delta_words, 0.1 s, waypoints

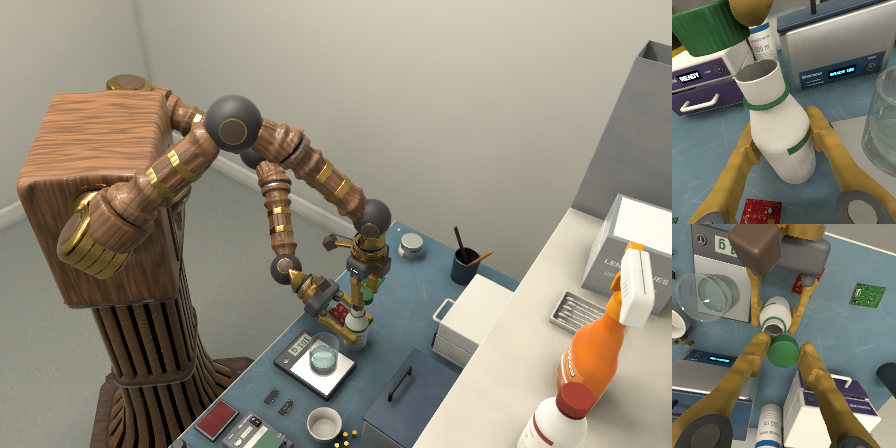R 94 885 747, 1 100 0, 62 -1 79, 32. L 88 991 735, 79 29 -54, -56 0 -83, 45. Camera 1910, 3 68 73, 100 -4 0

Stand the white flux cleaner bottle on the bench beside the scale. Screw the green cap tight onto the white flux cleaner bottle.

R left 8 down 11 near 8 tipnear 1 ccw 7 close 17 L right 1 tipaway 1 close 4
